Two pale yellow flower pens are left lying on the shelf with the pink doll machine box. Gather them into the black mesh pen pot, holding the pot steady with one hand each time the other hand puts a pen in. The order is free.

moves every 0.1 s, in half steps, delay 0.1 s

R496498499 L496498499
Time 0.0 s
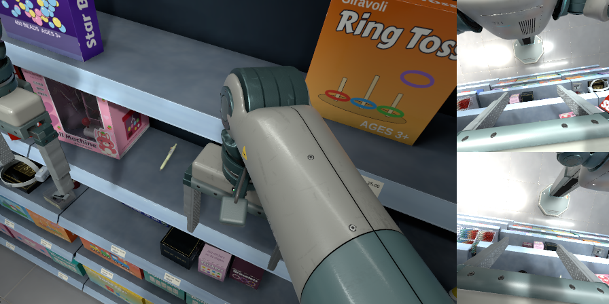C543 R510612308500600500409500541128e526555225 L424610335500600500409500541128e347559368

R498502502502502498500 L498502502502496498500
R503506507507508497500 L503506507505492497500
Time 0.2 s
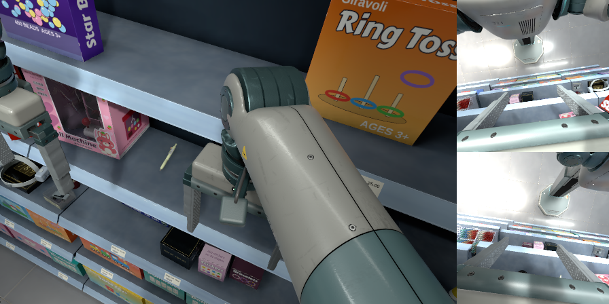C543 R510612308500600500409500542128e526555225 L424610336500600500409500541128e347559368

R510514514515516496500 L510516516509480495500
R517524521525526494500 L516526525511470492493
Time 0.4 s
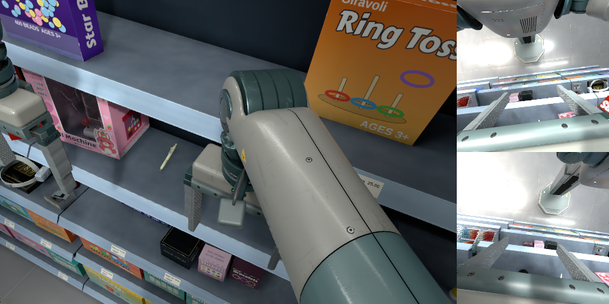C543 R511613309501600503411500545128e527556224 L425611337501600502407500537128e347558368

R526534530535534497500 L527538533516456486500
R531540537544542501497 L534546542519448481489e494486487
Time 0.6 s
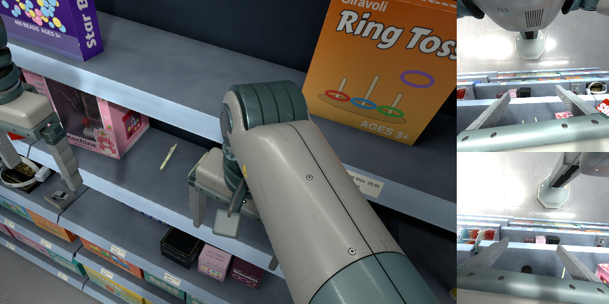C543 R513616311504599512415497553128e528558220 L427614340504600507403502526121e347558367

R534546544549548510500 L541554549522440475500e495482483
R533548546552550518497 L544558553521434471488e499484484
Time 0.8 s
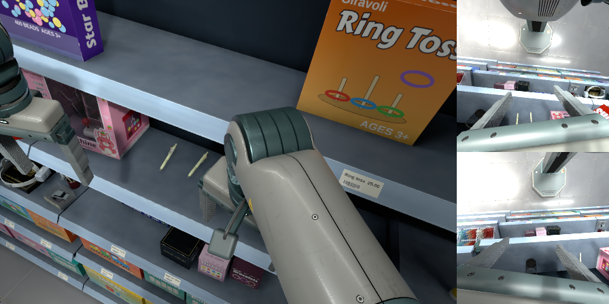C543 R517620315504597526424487563125e531563215 L431618344508599514401507509111e346556366

R531548545550552528500 L546560554517430466500e502486484
R531546545547550536500 L546560556516430462489
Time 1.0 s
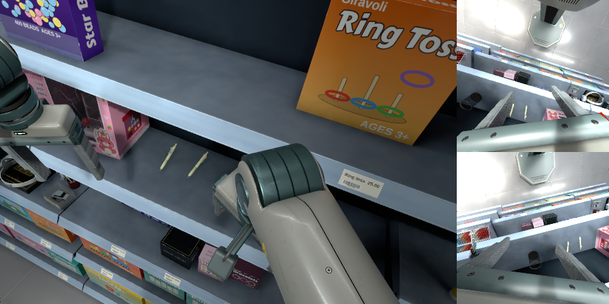C543 R520624319502592539435471571122e535570210 L435624348513597522402516489099e347555364

R529546545542548543500 L546558558512430459500
R527546545539546547496 L548558558511432457489
